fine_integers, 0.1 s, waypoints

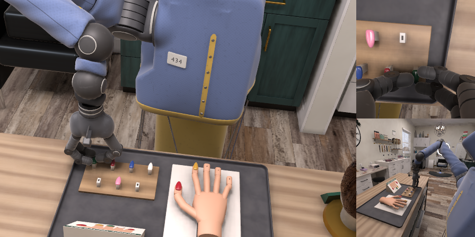R 553 -199 33, 0 0 -100, 11 -99 0, 3, tips 0 -14 158, 15 12 160, -15 10 160. Base. Camera 1332 110 936, -74 -9 -66, -19 98 8
55318,-19861,3283,31348,1762,17,267,0,-1432,15847,1517,1189,15987,-1517,981,15969,0,0,0

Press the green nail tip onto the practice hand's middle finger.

55339,-19893,3465,31319,1752,137,0,0,-1183,15792,1517,1084,15964,-1517,1002,15942,6,5,7
